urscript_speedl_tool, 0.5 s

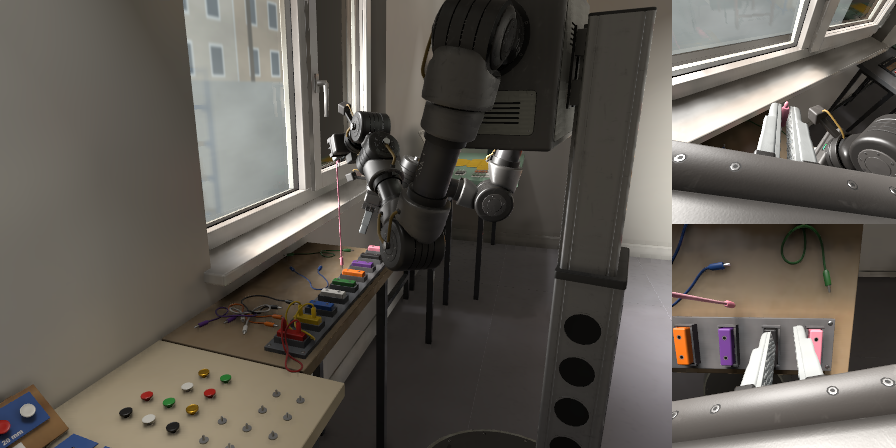R 74 388 1324, -29 95 10, 17 -5 98, 22. L 4 165 1246, -35 41 84, 93 0 38, 8. Base. Camera 1235, -1 27 96, 100 2 0

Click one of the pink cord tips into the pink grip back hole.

speedl(in_tool([0.010, -0.025, 0.004, 0.02, 0.01, -0.72]), a=5) # right
rq_move(204) # right
speedl(in_tool([-0.070, -0.052, -0.001, 0.09, -0.23, -0.04]), a=5) # left
rq_move(254) # left
set_base([0.000, 0.000, 0.000])
